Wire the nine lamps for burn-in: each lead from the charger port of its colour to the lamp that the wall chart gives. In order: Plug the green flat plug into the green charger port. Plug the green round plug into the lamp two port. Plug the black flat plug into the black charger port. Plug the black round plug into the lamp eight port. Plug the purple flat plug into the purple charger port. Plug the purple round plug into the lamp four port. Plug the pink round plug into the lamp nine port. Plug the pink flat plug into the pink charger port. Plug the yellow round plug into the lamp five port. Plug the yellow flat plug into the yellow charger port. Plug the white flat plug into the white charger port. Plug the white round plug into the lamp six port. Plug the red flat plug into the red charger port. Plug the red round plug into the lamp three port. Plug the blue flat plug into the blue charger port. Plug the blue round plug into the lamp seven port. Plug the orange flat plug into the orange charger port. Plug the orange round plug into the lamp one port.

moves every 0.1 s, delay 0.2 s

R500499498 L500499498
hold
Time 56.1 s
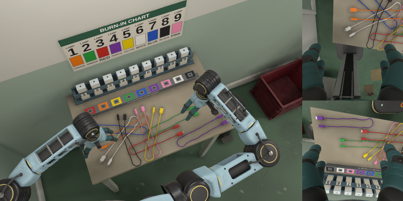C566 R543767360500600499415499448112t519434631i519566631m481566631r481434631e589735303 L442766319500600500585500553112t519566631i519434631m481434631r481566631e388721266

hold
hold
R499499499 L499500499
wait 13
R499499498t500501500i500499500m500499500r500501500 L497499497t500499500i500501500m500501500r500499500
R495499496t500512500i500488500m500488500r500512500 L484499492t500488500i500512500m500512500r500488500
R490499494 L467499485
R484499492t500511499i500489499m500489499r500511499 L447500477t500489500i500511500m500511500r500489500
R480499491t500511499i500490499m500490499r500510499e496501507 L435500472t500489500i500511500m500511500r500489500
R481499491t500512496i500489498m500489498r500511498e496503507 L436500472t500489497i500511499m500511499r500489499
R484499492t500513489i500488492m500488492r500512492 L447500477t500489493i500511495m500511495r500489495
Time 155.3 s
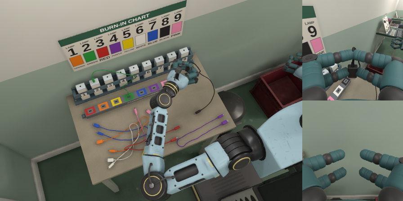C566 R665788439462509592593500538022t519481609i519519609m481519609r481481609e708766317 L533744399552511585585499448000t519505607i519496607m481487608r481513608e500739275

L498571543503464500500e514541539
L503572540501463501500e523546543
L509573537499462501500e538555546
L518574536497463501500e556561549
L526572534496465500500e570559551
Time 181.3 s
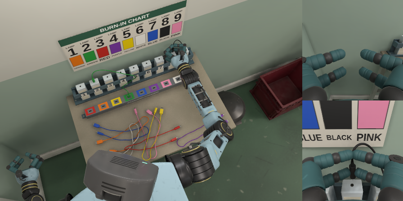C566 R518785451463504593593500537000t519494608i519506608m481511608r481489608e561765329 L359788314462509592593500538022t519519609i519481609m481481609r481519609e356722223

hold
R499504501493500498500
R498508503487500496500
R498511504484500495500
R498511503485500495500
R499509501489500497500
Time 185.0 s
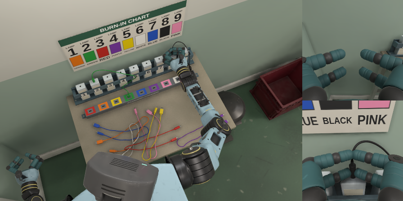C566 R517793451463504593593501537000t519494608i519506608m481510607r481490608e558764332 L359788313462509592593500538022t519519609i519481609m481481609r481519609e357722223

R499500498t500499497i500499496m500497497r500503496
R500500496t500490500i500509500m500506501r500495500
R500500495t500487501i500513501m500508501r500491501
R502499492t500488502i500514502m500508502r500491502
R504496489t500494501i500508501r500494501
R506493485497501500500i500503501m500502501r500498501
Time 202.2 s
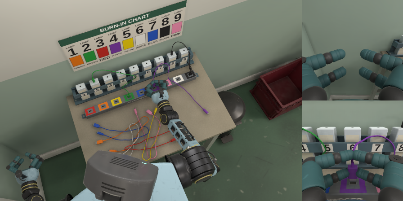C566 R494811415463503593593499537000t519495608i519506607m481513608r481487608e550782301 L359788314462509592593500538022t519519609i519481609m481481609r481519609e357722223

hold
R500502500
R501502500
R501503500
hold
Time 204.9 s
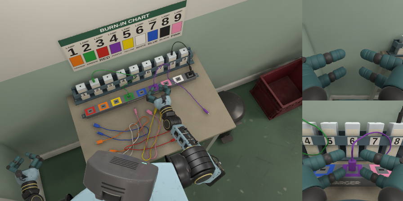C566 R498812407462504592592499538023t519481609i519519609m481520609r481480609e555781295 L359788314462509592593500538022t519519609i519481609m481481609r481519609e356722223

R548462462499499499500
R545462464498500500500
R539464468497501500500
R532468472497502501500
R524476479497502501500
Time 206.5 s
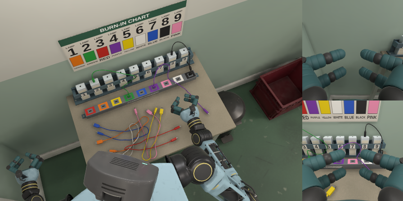C566 R527788383462508592593500538023t519481609i519519609m481519609r481480609e578761265 L359788313462509592593500538022t519519609i519481609m481481609r481519609e357722223

B501460500
B501452501
B501445501
B500440501
B501436500
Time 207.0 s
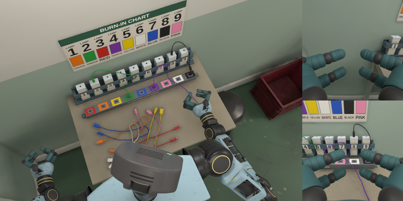C566 R543788390462508592593500538023t519481609i519519609m481519609r481480609e594761273 L376788320462509592593500538022t519519609i519481609m481481609r481519609e373722230

B501432500
B501430500
B500430501
B501431501
B501434500
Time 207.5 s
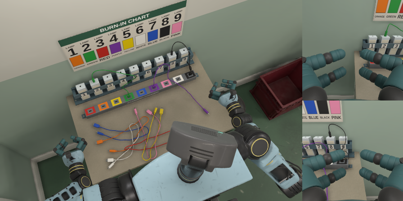C566 R575788403462508592592500538023t519481609i519519609m481519609r481480609e626761286 L407788334462509592592500538022t519519609i519481609m481481609r481519609e405722243

B501438500
B500442500
B500448501
B500455500
B501463500
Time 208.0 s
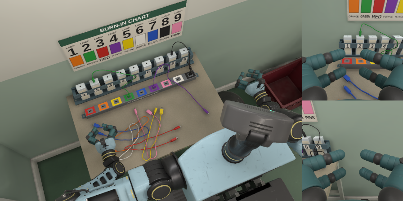C566 R606788417462508592592500538023t519481609i519519609m481519609r481480609e657761299 L438788347462509592592500538022t519519609i519481609m481481609r481519609e436722256

B501472500
B500481501
B500491500
hold
B500499500
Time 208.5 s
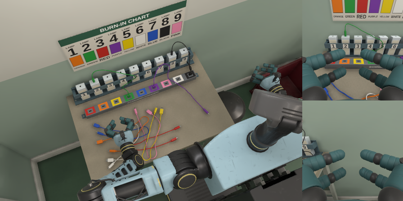C566 R623788424462508592592500539023t519481609i519519609m481519609r481480609e673761307 L455788354462509592592500538022t519519609i519481609m481481609r481519609e453722263

hold
B500497500
B500496500
B500495500
B500494500
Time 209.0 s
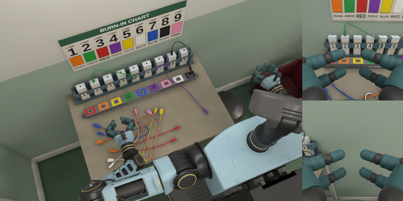C566 R623788424462508592592500538023t519481609i519519609m481519609r481480609e675761307 L455788354462509592592500538022t519519609i519481609m481481609r481519609e454722264

B500493500
B500493500
B500492500
B500491500
B500491500
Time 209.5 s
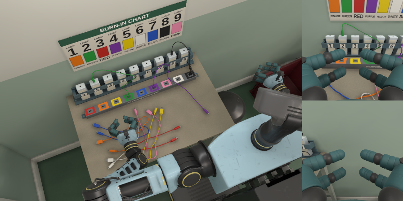C566 R626788425462508592592500538023t519481609i519519609m481519609r481480609e678761308 L459788355462509592592500538022t519519609i519481609m481481609r481519609e457722265

B500490500
B500490500
B501489500
B501489500
B500489500
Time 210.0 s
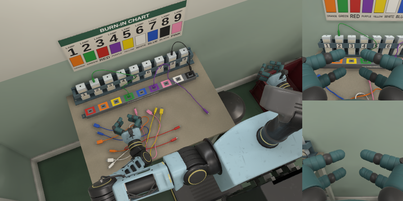C566 R631788427462508592592500538023t519481609i519519609m481519609r481480609e682761310 L463788357462509592592500538022t519519609i519481609m481481609r481519609e462722267

B500489500
B500489500
B500489500
B500489500
B500489500
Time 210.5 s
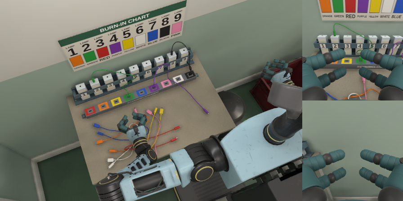C566 R636788430462508592592500538023t519481609i519519609m481519609r481480609e687761313 L469788360462509592592500538022t519519609i519481609m481481609r481519609e467722269

B500490500
B500490500
B500491501
B500491501
B500492500
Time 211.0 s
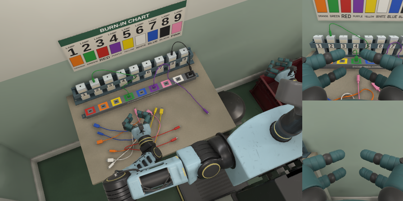C566 R641788432462508592592500538023t519481609i519519609m481519609r481480609e693761315 L474788362462509592592500538022t519519609i519481609m481481609r481519609e472722271

B500492500
B500493500
B500494500
B500495500
B500496500
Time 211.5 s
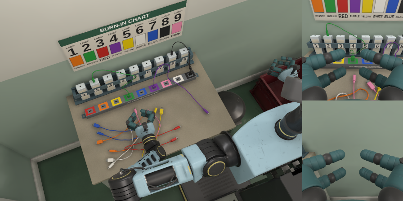C566 R645788434462508592592500539023t519481609i519519609m481519609r481480609e697761317 L478788363462509592592500539022t519519609i519481609m481481609r481519609e476722273

B500496500
hold
hold
B500499500
hold
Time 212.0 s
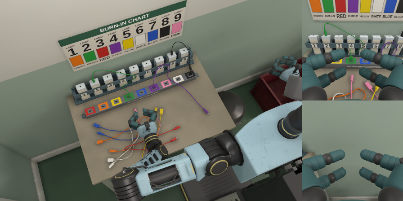C566 R647788435462508592592500539023t519481609i519519609m481519609r481480609e698761317 L480788364462509592592500539022t519519609i519481609m481481609r481519609e478722274

hold
hold
hold
hold
hold
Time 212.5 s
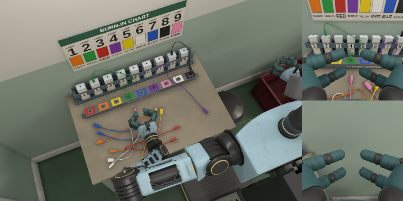C566 R647788435462508592592500539023t519481609i519519609m481519609r481480609e699761318 L480788364462509592592500539022t519519609i519481609m481481609r481519609e478722274

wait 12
L501499500501503499500
L503498502502508497500
L510497507504517493500
L519498512505524489500
L530500519504530486500
L539502524503533484500
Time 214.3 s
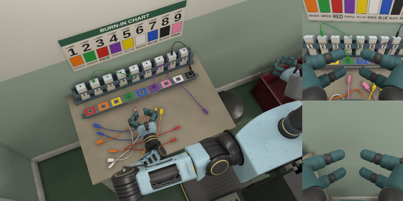C566 R647788435462508592592500539023t519481609i519519609m481519609r481480609e699761318 L481788365469508595595496531022t519519609i519481609m481481609r481519609e478721275

L544504526501532484500
L545506526498530486500
L546507526496527488500
L547508526494525490500
L551510527492523491500
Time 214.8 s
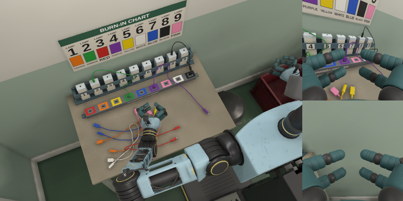C566 R647788435462508592592500539023t519481609i519519609m481519609r481480609e699761318 L497788375512505599596475489022t519519609i519481609m481481609r481519609e479727272

L556511528490522493500
L563513527488519496500
L567515525486516499500
L567517519483510504500
L565517513481504508500
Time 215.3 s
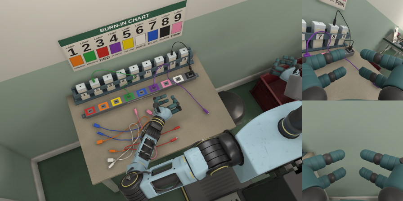C566 R647788435462508592592500539023t519481609i519519609m481519609r481480609e699761317 L519793386544512589585461464022t519519609i519481609m481481609r481519609e483743275

L558517506480497512500
L550516500479493514500
L541515494479489515500e521533507
L534514491478487514500
L528513490478484513500
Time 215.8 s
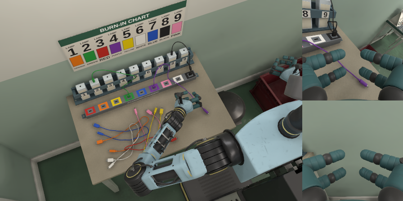C566 R647788435462508592592500538023t519481609i519519609m481519609r481480609e699761317 L544801391545538581587461471022t519519609i519481609m481481609r481519609e486753284

L524513489476483512500
L522513488474481511500
L521513487472480510500
L519514487469478508500
L518515486466476505500
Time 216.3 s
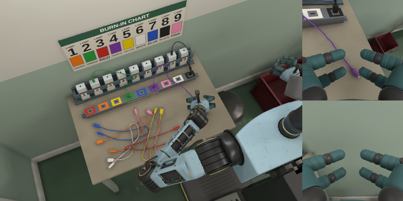C566 R648788435462508592592500539023t519481609i519519609m481519609r481480609e699761317 L555808388519569570596472501022t519519609i519481609m481481609r481519609e497768289

L517516486463474502500e553525545
L516517486461472498500e552518544
L513516488462473495500
L510515489467476493500
L507514492476483493500
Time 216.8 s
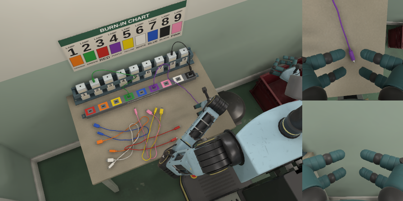C566 R648788435462508592592500538023t519481609i519519609m481519609r481480609e699761317 L562815382496594534590488543022t519519609i519481609m481481609r481519609e517780305

L504513493485490495500
hold
L500505497497498499500
hold
hold
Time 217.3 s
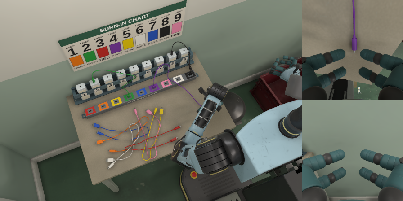C566 R648788435462508592592500539023t519481609i519519609m481519609r481480609e699761318 L565821378500600501576500565022t519519609i519481609m481481609r481519609e529782312

hold
hold
L497503503t500499499i500502499m500502499r500498499
L494508508t500496497i500506496m500507496r500493496
L491514513t500498499i500503499m500503499r500497499
L490520516500499500500t500495498i500507497m500507497r500493497
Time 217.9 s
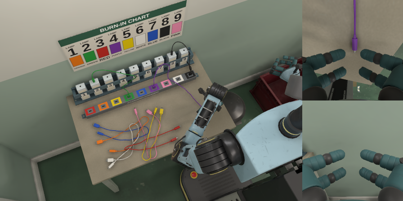C566 R648788435462508592592500539023t519481609i519519609m481519609r481480609e699761318 L565822378500600500576500565021t519519609i519481609m481482609r481519609e529782312

L490523515t500500501i500501501m500501501r500499501
L492524512501499500500t500501502i500498502m500497502r500502502
L495522507
L497518503i500497502
L498512500
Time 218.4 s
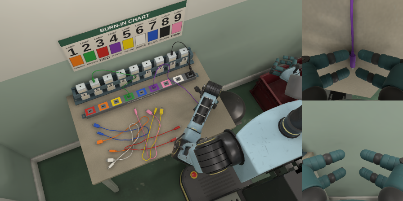C566 R648788435462508592592500539023t519481609i519519609m481519609r481480609e699761318 L561830384500600499575501566013t519516608i519486607m481487607r481514607e529782315

L499508499
hold
Lr500501501
Lt500500501m500500501
Li500499501
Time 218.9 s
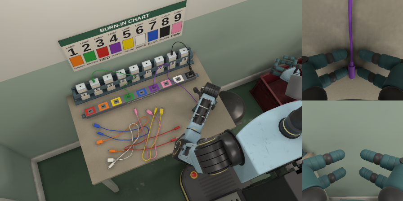C566 R648788435462508592592500539023t519481609i519519609m481519609r481480609e699761318 L560834385500600500575500566016t519517608i519484608m481483608r481516608e530782315

hold
Lm500500502r500502502
Lt500496501i500504501m500504501r500496501
hold
Lt500496501i500504501m500504501r500496501
Lt500496501i500504501m500504501r500496501
Lt500496501i500504501m500499501r500501501
Lt500496501i500504501
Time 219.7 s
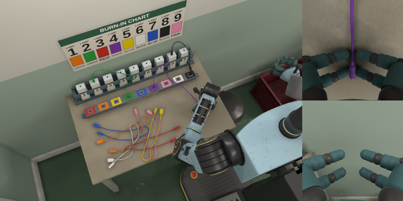C566 R648788435462508592592500539023t519481609i519519609m481519609r481480609e699761318 L561834385500600500575500566009t519512608i519487608m481487608r481512608e530782315

Lt500495501i500504501
Lt500496501i500504501
Lt500501500i500500501
Lt500498498i500504497m500504498r500496498
Lt500496497i500507495m500507496r500493496
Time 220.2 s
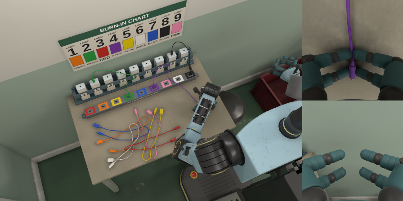C566 R648788435462508592592500539023t519481609i519519609m481519609r481480609e699761318 L561834385500600501575500566000t519507609i519491609m481487609r481513609e530782315

Lt500494496i500508494m500509495r500491495
L499502498t500495497i500508495e496499501
L499498498m500507496r500493496
L499491498
L499484499
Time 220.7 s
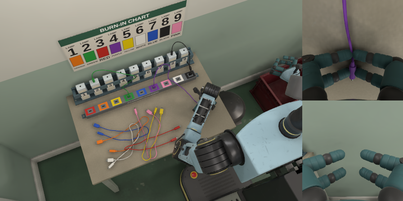C566 R648788435462508592592500539023t519481609i519519609m481519609r481480609e699761318 L561834385500600500575500566000t519507608i519492608m481489607r481511607e529782315

L499482499
L499487499
hold
hold
hold
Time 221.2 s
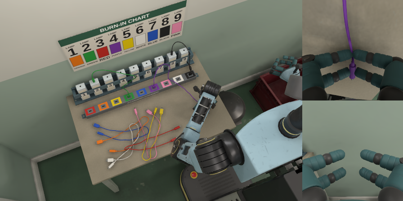C566 R648788435462508592592500539023t519481609i519519609m481519609r481480609e699761318 L560830385500600500575500566000t519507608i519492608m481489608r481511608e528782316

L500500499
L500499499
L498492500
L495482501501500500500
L489467503505501502500
L482456506511502505500
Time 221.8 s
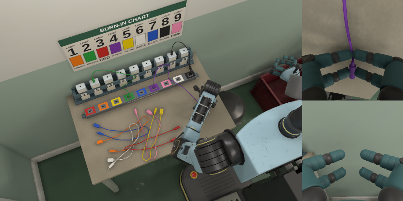C566 R648788435462508592592500539023t519481609i519519609m481519609r481480609e699761318 L560828385500600500575500566000t519507608i519492608m481489608r481511608e528781316

L474448509521504509500e474495492
L467446512529505511500e465493484
L459448514534505512500e460492474
L455450516537505511500e467494464
L450454519537504509500e469492458
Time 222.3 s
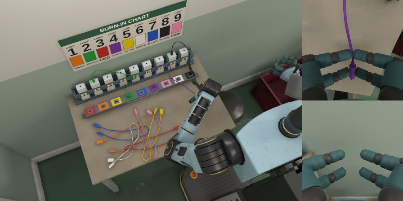C566 R648788435461508592592500539023t519481609i519519609m481519609r481480609e699761318 L551809390491597524578492562000t519507608i519492608m481489608r481511608e521780314

L448457521536504507500e475492454
L444460522534503506500e479490455
L443463522532502504500
L440466522530502503500
L439468523529501502500e484487469
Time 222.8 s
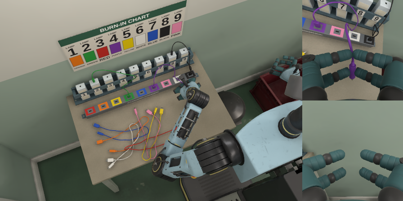C566 R648788435461508592592500539023t519481609i519519609m481519609r481480609e699761318 L530791399485572567583472549000t519507608i519492608m481489608r481511608e509777298

L436470523527500502500e490491477
L434471523525499502500e491492485
L431472523523499504500
L429474522521498507500
L427476521519496511500
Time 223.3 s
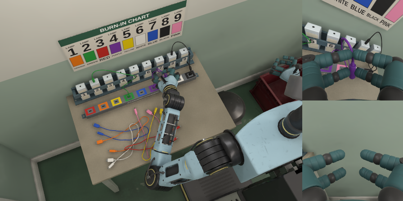C566 R647788435461508592592500539023t519481609i519519609m481519609r481480609e699761318 L505778409484543589584459535000t519507608i519492608m481489608r481511608e502772287

L426479519517495515500
L426485517514494520500
L426493516512493525500
L431507514509492529500
L440522513506492531500
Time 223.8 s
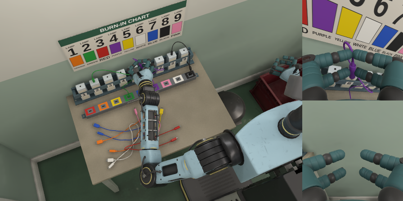C566 R647788435462508592592500539023t519481609i519519609m481519609r481480609e699761317 L475769418475517595590467530000t519507608i519492608m481489608r481511608e498769290

L456535511503493526500
L471542509501495519500
L486538507
L494530504
L498518502
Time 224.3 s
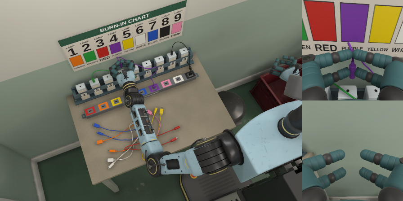C566 R647788435462508592592500539023t519481609i519519609m481519609r481480609e699761317 L454779423464499593593498536000t519507608i519492608m481489608r481511608e504774301

hold
hold
hold
hold
hold
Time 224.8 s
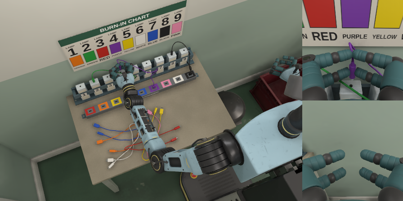C566 R647788435462508592592500539023t519481609i519519609m481519609r481480609e699761317 L453785425463498593593500537000t519507608i519493608m481489608r481511608e508776306

L495502500494500497500
L490506500488500494500
L487510500484500493500
L488513500484500493500
L492511500489500495500
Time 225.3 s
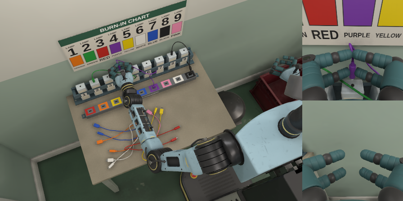C566 R648788435462508592592500539023t519481609i519519609m481519609r481480609e699761317 L451786425463506593593499537000t519507608i519493608m481489608r481511608e504773305

L498507500
L504503501
L509500503
L512499504
L512499504
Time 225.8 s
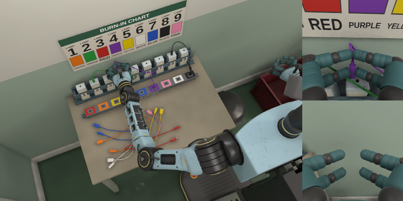C566 R647788435462508592592500539023t519481609i519519609m481519609r481480609e699761317 L449790426464519591593498537000t519506608i519493608m481489608r481511608e496767305

L508499501
L502499497
L499500495
L497500495
L498501497
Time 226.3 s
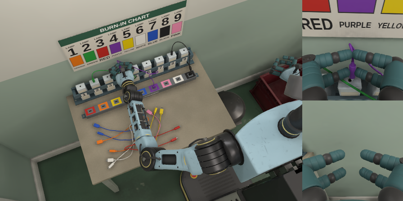C566 R647788435462508592592500539023t519481609i519519609m481519609r481480609e699761317 L453790426464520591593499537000t519506608i519493608m481489608r481511608e497768305

L499501499
L500501500
L500501501
L499501501
L499501501
